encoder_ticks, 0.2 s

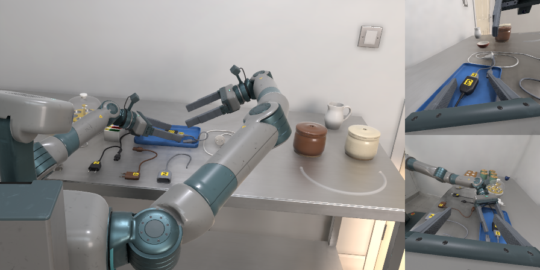R joints -62 136 48 47 2 90 -92, 721 -355 144, 6 89 -46, 100 -7 0, 128. L joints 82 -17 -47 26 -90 48 -49, 846 -305 26, 31 -87 -39, -94 -34 0, 95. Torso joints 462. Camera -668 -240 691, 91 -10 -40, -9 -99 5
1343,3592,2592,2579,2068,3076,999,128,2976,1860,1516,2350,1023,2594,1487,95,462

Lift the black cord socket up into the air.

1343,3592,2592,2578,2068,3077,999,128,2978,1856,1518,2338,1025,2592,1480,95,462
